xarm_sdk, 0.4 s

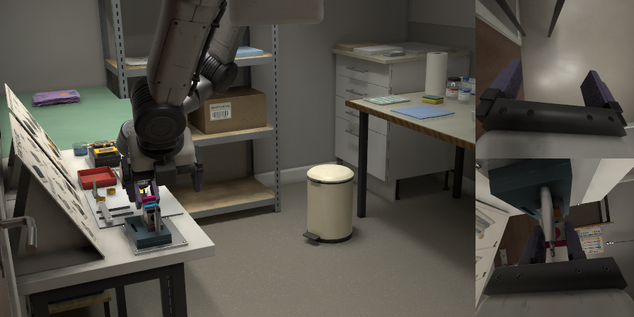R 314 -19 85, -31 65 -70, -90 -43 0, 31. L 182 395 274, 12 -54 -83, -96 -29 5, 94. Base. Camera -18 1306 601, 8 -95 -30, -100 -7 -4
right.set_servo_cartesian([314.5, -18.5, 84.5, -179.7, 45.8, -64.3])
right.set_gripper_position(280)
left.set_servo_cartesian([181.5, 394.5, 273.9, 176.6, -33.3, -71.2])
left.set_gripper_position(850)
base.move(0.0, 0.0, 0.0)

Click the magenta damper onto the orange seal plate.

right.set_servo_cartesian([314.3, -18.7, 75.3, -179.6, 45.9, -64.3])
right.set_gripper_position(4)
left.set_servo_cartesian([181.5, 394.4, 273.9, 176.6, -33.3, -71.2])
base.move(0.1, -0.1, 0.0)
